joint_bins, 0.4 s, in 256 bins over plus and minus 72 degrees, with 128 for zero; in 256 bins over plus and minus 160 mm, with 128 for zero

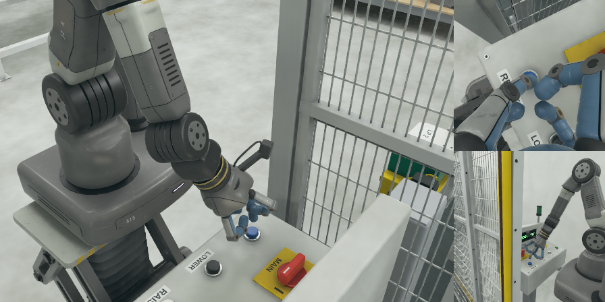R joints 3 13 143 72 31 2, 306 99 1010, 22 48 -85, 37 -85 -38, 1, tips 0 3 123, 16 0 94, 0 17 95, -17 0 94. Torso joints 308. Camera 648 -358 1568, -53 60 -60, 75 66 0

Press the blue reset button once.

128 129 128 129 128 126 13 128 129 127 129 128 126 128 129 127 128 128 127 128
